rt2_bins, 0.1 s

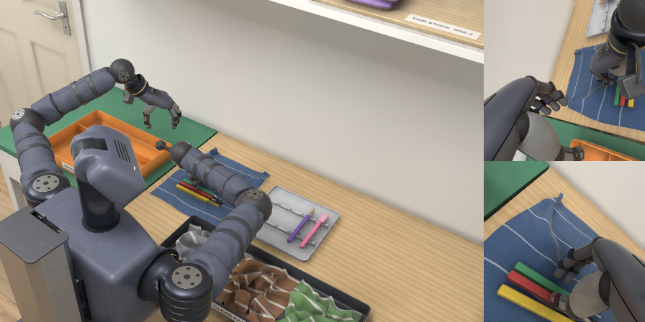R 559 164 28, 0 0 -100, 100 7 0, 18, tips 15 29 125, 25 62 125, 7 63 125, -10 42 57, -22 41 52. L 541 309 204, 6 6 -100, -71 71 0, 62, tips 15 -8 125, 21 -85 125, 4 -85 125, -13 -86 122, -28 -88 109. Camera -437 -707 1183, 64 45 -62, 61 -79 5

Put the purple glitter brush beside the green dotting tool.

0 128 128 128 128 128 128 185 128 129 128 128 128 128 128 128 128 128 128 132 129 127 131 128 128 128 128 128 128 90 128 128 128 128 128 128 128 128 128 128 128 128 128 128 128
